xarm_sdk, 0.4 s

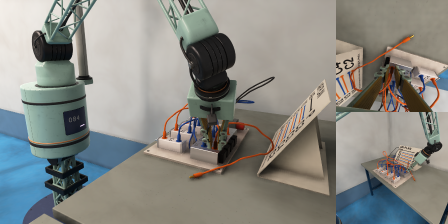R 850 -27 889, -10 53 -84, -98 -19 -1, 20. Base. Camera 1077 -735 1208, -48 83 -29, 87 50 0
arm.set_servo_cartesian([850.3, -26.9, 889.2, -179.6, 32.5, -78.7])
arm.set_gripper_position(99)
base.move(0.0, 0.0, 0.0)

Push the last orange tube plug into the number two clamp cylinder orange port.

arm.set_servo_cartesian([854.2, -60.7, 943.0, -181.2, 29.2, -82.1])
base.move(0.1, -0.1, 0.0)
